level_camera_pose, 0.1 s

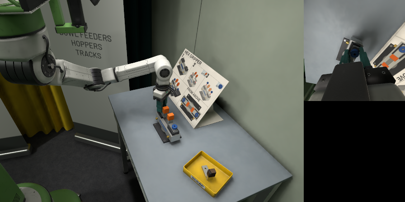R 57 655 797, 0 100 0, 54 0 84, 32. Base. Camera 760, 1 61 79, 100 -1 0
R514664449500600500554500584032 B500500500

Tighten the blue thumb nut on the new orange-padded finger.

R514664449501600500539500592001
